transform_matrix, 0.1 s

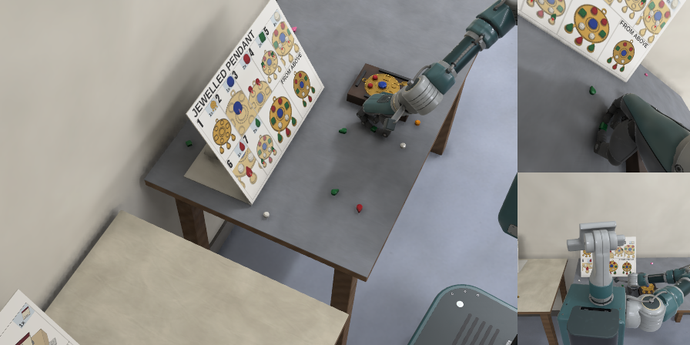R 497 -141 -4, -1 0 -100, 99 -11 -1, 5, tips 18 31 106, 18 60 108, 7 43 74, -9 40 66, -21 39 60. Base. Camera 42 974 1471, 35 -46 -81, -83 -56 -3
matrix: 0.109 0.994 -0.008 0.497 0.994 -0.109 -0.001 -0.141 -0.002 -0.008 -1.000 -0.004; gripper: 0.005; thumb: 0.018 0.031 0.106; index: 0.018 0.060 0.108; middle: 0.007 0.043 0.074; ring: -0.009 0.040 0.066; little: -0.021 0.039 0.060
base: 0.000 0.000 0.000

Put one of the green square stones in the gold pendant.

matrix: 0.109 0.994 -0.008 0.498 0.994 -0.109 -0.001 -0.141 -0.002 -0.008 -1.000 -0.004; gripper: 0.000; thumb: 0.018 0.033 0.106; index: 0.019 0.056 0.108; middle: 0.006 0.044 0.074; little: -0.021 0.039 0.059
